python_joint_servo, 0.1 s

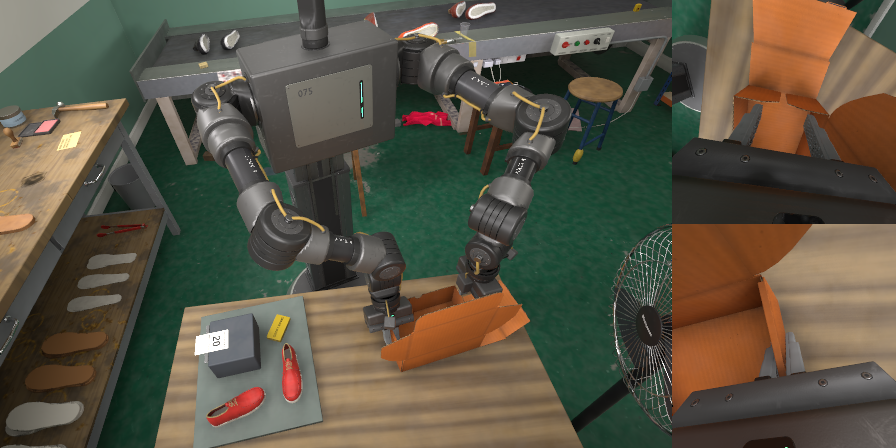R joints 78 0 -118 81 -61 -33 -1, 553 -41 21, 42 -5 -91, -12 -99 0, 7. L joints 87 17 -108 80 -71 1 57, 563 162 107, 0 0 -100, 99 -11 0, 59. Torso joints 808. Base. Camera 929 -266 919, -67 20 -72, 36 93 -8
right.servo_j([1.361, -0.003, -2.054, 1.419, -1.059, -0.572, -0.019])
right.gripper.move(0.007)
left.servo_j([1.526, 0.299, -1.893, 1.402, -1.234, 0.012, 1.000])
left.gripper.move(0.059)
torso.move(0.808)
base.move(0.000, 0.000, 0.000)

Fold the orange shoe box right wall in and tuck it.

right.servo_j([1.342, -0.014, -2.081, 1.403, -1.032, -0.630, -0.021])
right.gripper.move(0.000)
left.servo_j([1.537, 0.319, -1.905, 1.418, -1.226, 0.010, 0.934])
left.gripper.move(0.019)
torso.move(0.807)
